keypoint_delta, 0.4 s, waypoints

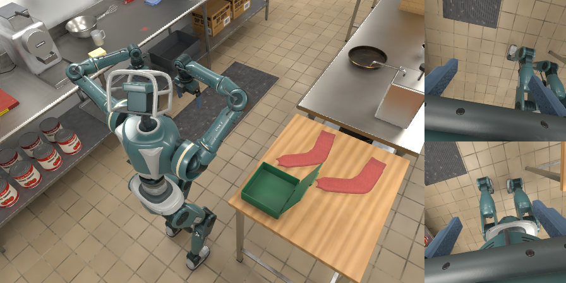R -173 969 1076, 0 100 0, 78 0 -63, 110. L -456 1071 1346, 0 100 0, 78 0 -63, 110. Base. Camera 1368, -5 76 64, 100 7 0

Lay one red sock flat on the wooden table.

R501501501500499500501499500 L501500501 B617530368
